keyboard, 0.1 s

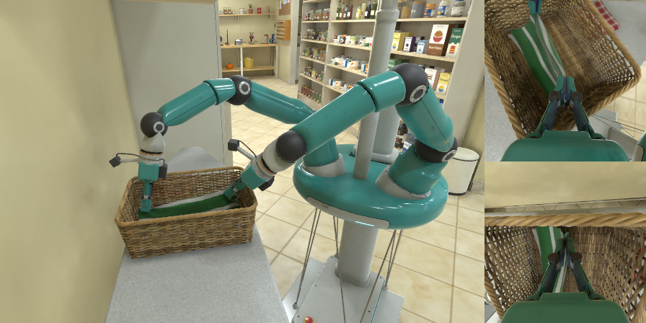R -288 466 689, -18 95 -25, -17 22 96, 3. L -43 420 684, -64 70 32, 37 -8 92, 2. Camera 1426, -1 43 90, 100 3 0

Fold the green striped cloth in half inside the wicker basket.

R> a1 f9 w5 k1 l1 z3 L> a3 f1 x2
